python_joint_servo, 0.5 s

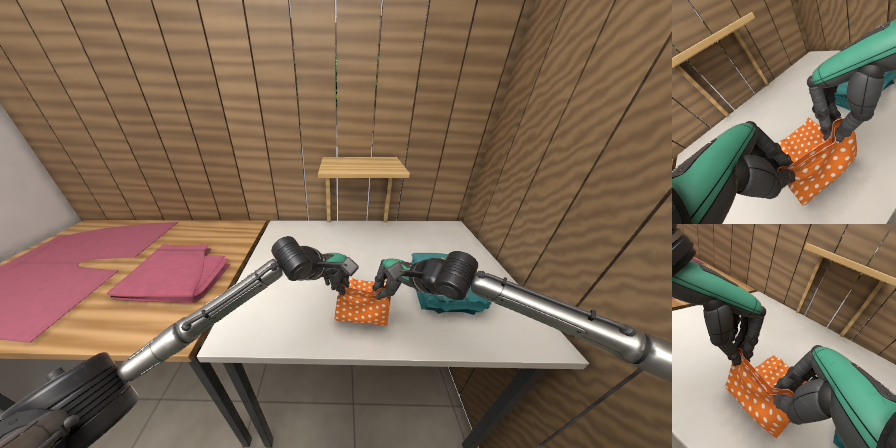R joints 67 45 -77 106 50 -45 54, 520 -27 935, 1 34 -94, 94 33 13, 0, tips 15 41 124, 22 51 126, 5 49 126, -12 47 122, -28 88 110. L joints 41 34 -43 109 34 -69 40, 523 62 934, 4 -22 -97, -97 23 -9, 0, tips 15 -40 125, 22 -50 126, 4 -47 126, -13 -47 121, -28 -49 110. Torso joints 291. Base. Camera 120 14 1370, 85 13 -52, 15 -99 -1
right.servo_j([1.178, 0.788, -1.344, 1.851, 0.876, -0.783, 0.936])
right.gripper.move(0.000)
right.move_thumb(0.015, 0.041, 0.124)
right.move_index(0.022, 0.051, 0.126)
right.move_middle(0.005, 0.049, 0.126)
right.move_ring(-0.012, 0.047, 0.122)
right.move_little(-0.028, 0.088, 0.110)
left.servo_j([0.709, 0.594, -0.757, 1.900, 0.602, -1.201, 0.703])
left.gripper.move(0.000)
left.move_thumb(0.015, -0.040, 0.125)
left.move_index(0.022, -0.050, 0.126)
left.move_middle(0.004, -0.047, 0.126)
left.move_ring(-0.013, -0.047, 0.121)
left.move_little(-0.028, -0.049, 0.110)
torso.move(0.291)
base.move(0.000, 0.000, 0.000)

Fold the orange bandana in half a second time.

right.servo_j([1.177, 0.797, -1.342, 1.862, 0.873, -0.785, 0.939])
right.move_thumb(0.020, 0.077, 0.103)
right.move_index(0.018, 0.026, 0.113)
right.move_middle(0.006, 0.035, 0.119)
left.servo_j([0.707, 0.599, -0.755, 1.910, 0.599, -1.207, 0.707])
left.move_thumb(0.021, -0.078, 0.103)
left.move_index(0.018, -0.026, 0.113)
left.move_middle(0.005, -0.036, 0.119)
left.move_ring(-0.013, -0.048, 0.122)
left.move_little(-0.027, -0.049, 0.110)
base.move(0.063, -0.002, -0.001)
